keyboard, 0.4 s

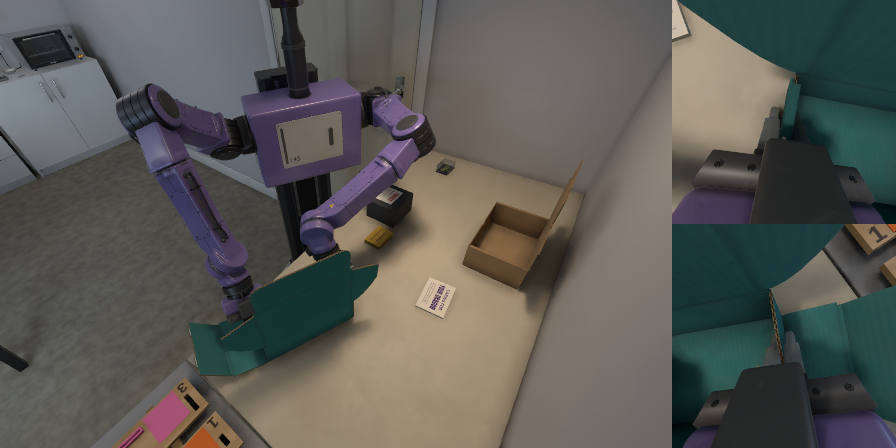R -219 696 365, 27 82 -50, -87 0 -48, 7. L -17 700 471, 28 89 -37, -87 7 -49, 16. Base. Camera 725, -4 68 74, 100 6 0

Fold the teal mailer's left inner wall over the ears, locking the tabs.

R> z15 L> x4
